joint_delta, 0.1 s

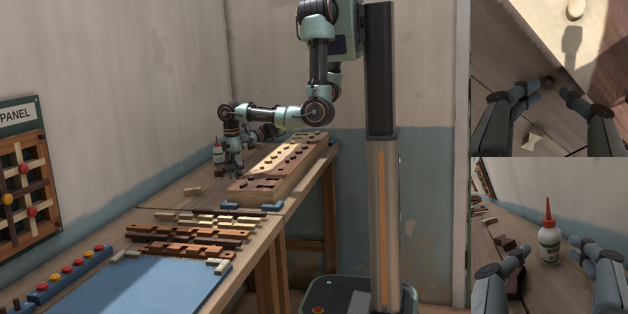R joints 5 -2 61 95 -47 -23, 553 -50 67, 64 74 -21, 75 -66 0, 58, tips 0 -38 146, 12 37 147, -12 37 147. L joints -7 10 104 11 -97 -42, 380 287 52, 0 0 -100, -71 70 0, 29, tips 0 24 145, 12 -22 146, -12 -22 147. Torso joints 863. Base. Camera -282 1868 534, 37 -90 -23, -93 -36 -9

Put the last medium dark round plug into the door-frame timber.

R547480418519514451499t500500500i500500500m500500500 L497492469491534493492t500496500i500505500m500505500 B500500500
